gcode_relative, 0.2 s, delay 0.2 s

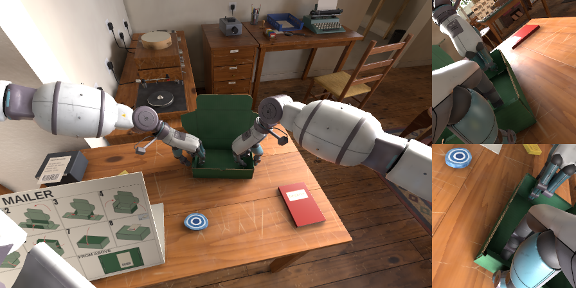R 634 135 831, 12 -24 -96, -45 85 -27, 9, tips 22 37 153, 23 79 154, 9 55 87. L 535 328 827, 9 -14 -99, -46 87 -17, 16, tips 21 -32 153, 23 -83 155, 9 -54 92. Base. Head 29 48. Camera 182 37 1439, 58 32 -75, 48 -88 0

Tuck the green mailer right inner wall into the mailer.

T1 G91 G1 X0.4 Y0.1 Z-0.4 A1.0 B0.3 C0.0 S0.0
T1 M100 (thumb) -0.7 1.3 -0.2
T1 M100 (index) 0.2 -3.4 -0.9
T2 G91 G1 X0.0 Y0.0 Z0.0 A0.0 B0.0 C0.0 S17.3
